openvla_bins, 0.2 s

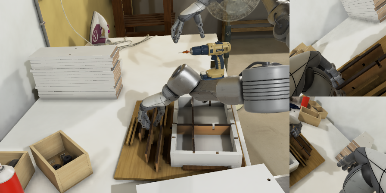R 193 -254 1204, 9 86 50, -99 15 -8, 104, tips 9 -10 133, 25 112 135, 7 113 135, -11 113 131. L 27 100 1048, 0 86 52, 99 6 -11, 9, tips 16 -38 134, 25 -63 135, 6 -64 135, -11 -64 131. Base. Camera 676, -9 -86 -51

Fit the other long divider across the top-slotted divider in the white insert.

128 128 128 128 128 128 255 128 128 128 128 128 128 128 128 128 128 128 128 129 131 129 128 128 128 3 129 124 128 128 132 128 128 132 128 128 131 128 128 128 128
